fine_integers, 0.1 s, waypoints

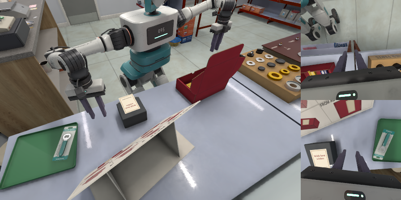R 337 -528 109, 7 0 -100, -46 -89 -3, 39. L 327 328 118, 0 0 -100, 16 99 0, 32. Base. Camera 792 -577 603, -55 41 -73, 62 78 -3
33705,-52766,10920,-30352,7397,-1010,3923,32734,32818,11765,2560,31301,-21,3152,0,0,0

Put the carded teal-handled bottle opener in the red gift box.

32178,-61779,10652,-30249,8278,-450,3923,32798,32803,11764,2571,31328,-61,3152,1,-3,-1
